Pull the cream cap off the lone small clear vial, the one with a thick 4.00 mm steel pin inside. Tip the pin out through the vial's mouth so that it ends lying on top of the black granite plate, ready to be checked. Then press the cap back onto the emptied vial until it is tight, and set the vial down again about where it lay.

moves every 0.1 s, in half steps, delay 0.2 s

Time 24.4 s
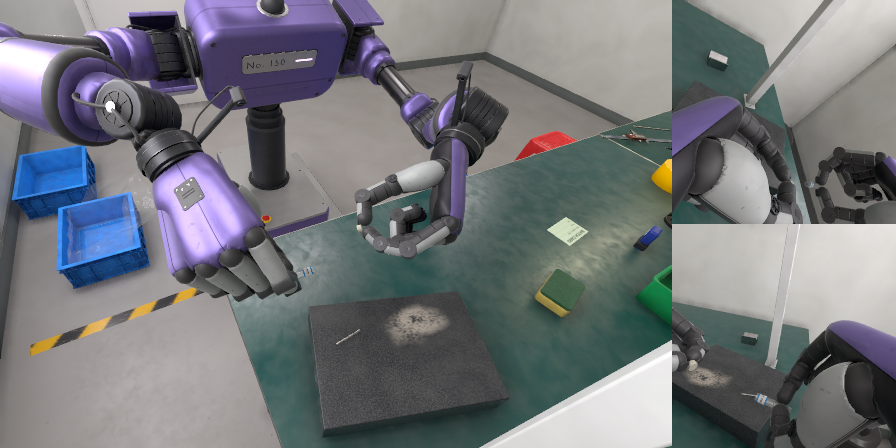C546 R488618329554584496532475409000t531567696i533595697m512579610r482576597l461574588e322569412 L516606346409533475466472589000t529434696i532405699m512421610r482424597l461426589e586633501

R488498529516504493500 L472508494t502484493i503516491
R495500518510500499500 L486504497t502483492i503517490e488500493
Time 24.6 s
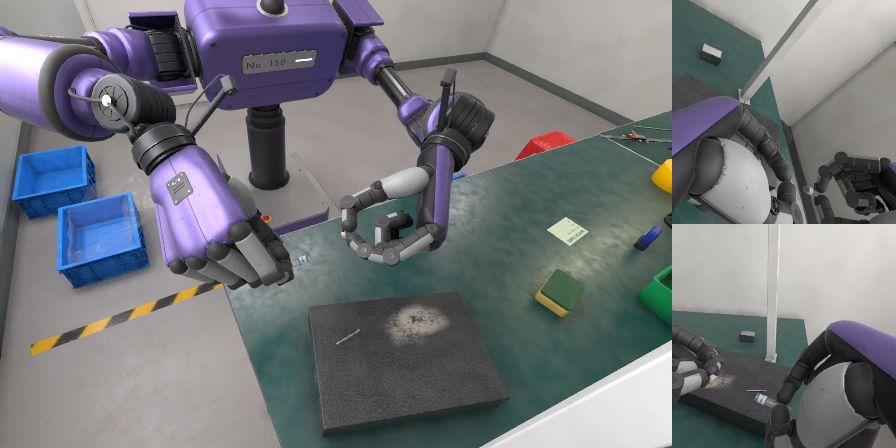C546 R486617334561579499524481405000t531567696i533595697m512579610r482576597l461574588e317570414 L510608344409533475465472589000t529434696i532405699m512421610r482424597l461426589e583634500

Lt502487495i503513493m500500499l501500500
R500500504504498502500 Lt501489495i502511494
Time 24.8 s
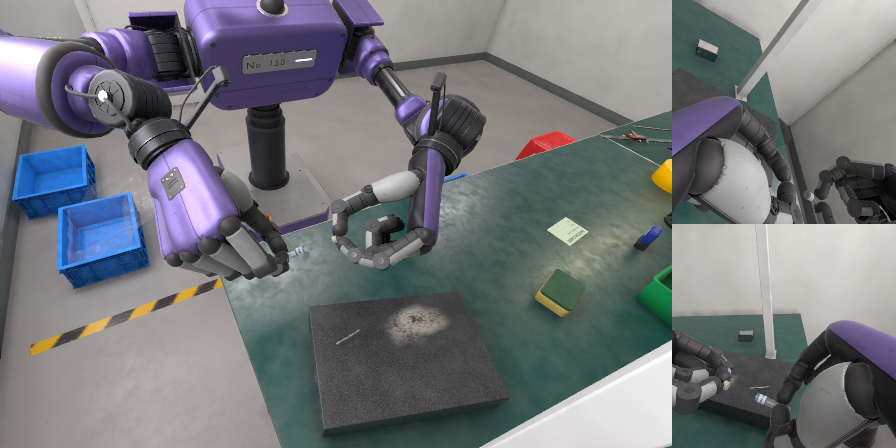C546 R484616337564577502520486403000t531567696i533595697m512579610r482576597l461574588e314572415 L507610343409533475465472589000t529434696i531405699m512421610r482424597l461426589e581634499

Rt500513495i501486492 Lt501491496i502510495
Rt500508496i501490494m500500499 L498498504t501492497i502509496
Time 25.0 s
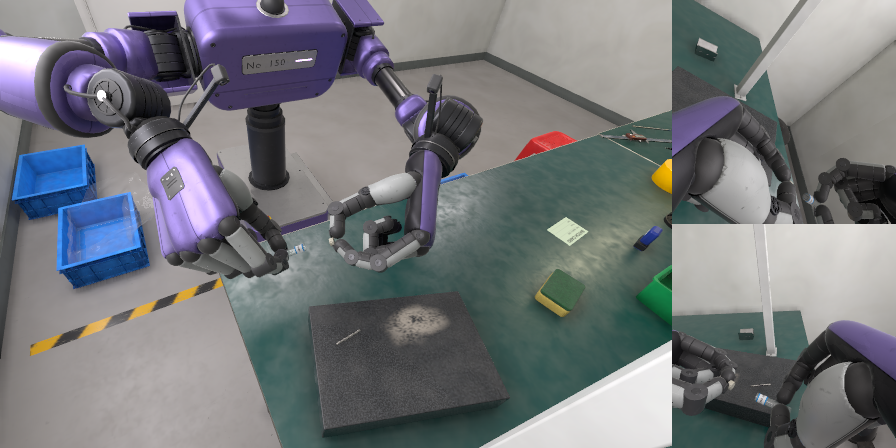C546 R484617338564577503520487403000t531567696i533595697m512579610r482576597l461574588e314572415 L506610342409533474465472589000t529434696i531405699m512421609r482424597l461426589e581634499

Rt500505498i501493496 L492500504500498500500
L480500501498496498500m500500501
